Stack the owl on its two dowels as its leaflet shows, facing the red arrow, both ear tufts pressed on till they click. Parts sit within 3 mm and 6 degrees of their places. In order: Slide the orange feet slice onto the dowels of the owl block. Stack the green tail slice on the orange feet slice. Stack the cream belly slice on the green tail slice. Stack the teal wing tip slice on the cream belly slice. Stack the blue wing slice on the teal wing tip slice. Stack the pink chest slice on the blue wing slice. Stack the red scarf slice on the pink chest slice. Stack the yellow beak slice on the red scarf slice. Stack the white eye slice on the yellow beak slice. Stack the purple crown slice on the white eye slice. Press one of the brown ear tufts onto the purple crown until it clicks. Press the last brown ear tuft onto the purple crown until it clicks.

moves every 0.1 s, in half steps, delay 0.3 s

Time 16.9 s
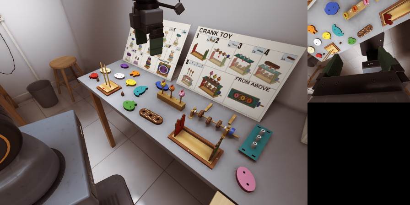C542 R495548369500600500549500413094e445474305

hold
B501500503
B503500511
B507500524
R499500502 B510500536
B514501547
B516501556
R499500502 B518501564
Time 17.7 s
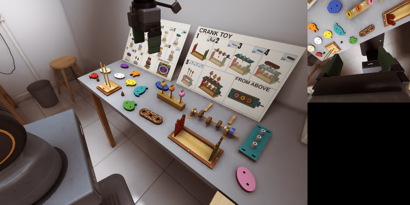C542 R492548374500600500553500415094e446474307

B520501570
B522502574
B523502577
B524502579
B523502577
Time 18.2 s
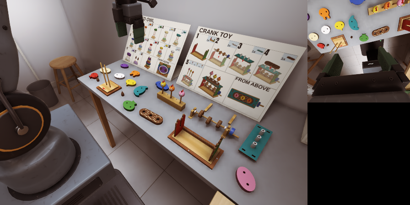C542 R475548394500600500570500429094e445474318

B522502576
B521502572
B520501566
B517501558
B515501551
